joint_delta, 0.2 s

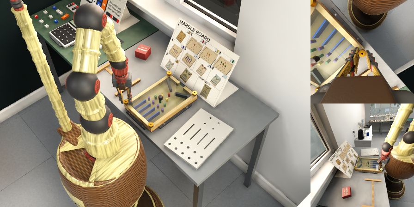R joints -33 -6 44 122 0 20 167, 309 183 67, 0 0 -100, -72 70 0, 23. Torso joints 162. Camera -386 -840 1499, 42 48 -77, 71 -70 -5

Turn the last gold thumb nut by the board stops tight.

R499502500499499501503515
